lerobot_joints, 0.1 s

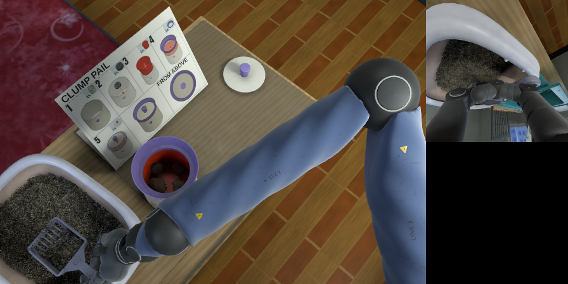R joints 123 27 -114 120 -39 -2 49, 713 117 180, 33 50 -80, -75 65 9, 0, tips 0 -2 164, 15 -23 121, -15 32 179. Torso joints 531. Base. Camera 444 -28 1173, 30 -26 -92, -65 -76 0
{"j1.pos": 122.8, "j2.pos": 26.6, "j3.pos": -113.6, "j4.pos": 120.3, "j5.pos": -39.3, "j6.pos": -1.9, "j7.pos": 49.1, "grip.pos": 0, "thumb_x.pos": 0.0, "thumb_y.pos": -1.8, "thumb_z.pos": 164.0, "index_x.pos": 15.2, "index_y.pos": -23.2, "index_z.pos": 121.1, "middle_x.pos": -15.2, "middle_y.pos": 32.3, "middle_z.pos": 178.7, "t1.pos": 531.0, "forward.pos": 0.0, "left.pos": 0.0, "turn_left.pos": 0.0}

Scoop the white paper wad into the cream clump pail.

{"j1.pos": 122.8, "j2.pos": 26.8, "j3.pos": -113.6, "j4.pos": 120.5, "j5.pos": -39.3, "j6.pos": -2.0, "j7.pos": 49.0, "grip.pos": 0, "thumb_x.pos": 0.0, "thumb_y.pos": 2.8, "thumb_z.pos": 162.0, "index_x.pos": 15.2, "index_y.pos": -23.4, "index_z.pos": 121.2, "middle_x.pos": -15.2, "middle_y.pos": 17.5, "middle_z.pos": 174.4, "t1.pos": 531.0, "forward.pos": 0.0, "left.pos": 0.0, "turn_left.pos": 0.0}
